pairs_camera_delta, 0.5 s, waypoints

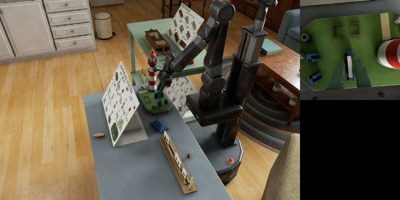R 57 -54 1519, -34 79 51, -30 -60 74, 18. Base. Camera 1739, -1 -77 -63

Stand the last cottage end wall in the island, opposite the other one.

position x=+7 y=-20 z=-39 rotation rx=+0.3 ry=+5.8 rz=+2.9 | base forward=+0 left=+0 turn_left=+0.0
